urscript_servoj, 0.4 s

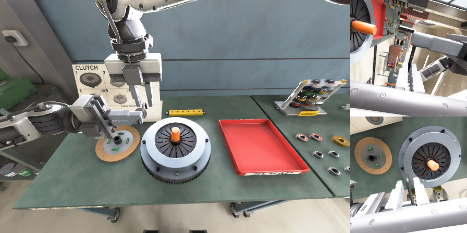R joints 127 -5 -110 80 -49 78 71, 386 88 283, -1 0 -100, 4 -100 0, 23. L joints 57 78 -74 128 -5 38 -13, 326 95 280, 4 -100 0, 1 0 100, 6. Torso joints 463. Base. Head 0 45. Camera 121 0 489, 71 0 -71, 0 -100 0
servoj([2.2129, -0.0810, -1.9189, 1.3901, -0.8471, 1.3658, 1.2352]) # right
rq_move(201) # right
servoj([1.0019, 1.3570, -1.2894, 2.2334, -0.0798, 0.6702, -0.2242]) # left
rq_move(242) # left
set_torso([0.463])
set_base([0.000, 0.000, 0.0000])
set_head([0.0012, 0.7860])

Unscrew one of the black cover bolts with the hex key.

rq_move(254) # right
rq_move(255) # left
set_base([0.000, 0.000, -0.0001])
